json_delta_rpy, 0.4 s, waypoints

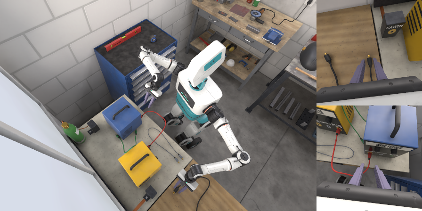R 410 -109 168, 39 11 -91, 27 -96 0, 39. L 501 504 58, 40 12 -91, 27 -96 0, 31. Base. Camera 695 472 1314, -27 -41 -87, -87 49 4

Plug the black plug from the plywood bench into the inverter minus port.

{"right": {"position": {"x": 0.0, "y": 0.1, "z": 0.0}}, "left": {"position": {"x": 2.3, "y": 0.1, "z": -39.9}, "rotation": {"roll": 0.0, "pitch": -0.1, "yaw": 0.0}}, "base": {"forward": -0.2, "left": 0.0, "turn_left": 0.0}}
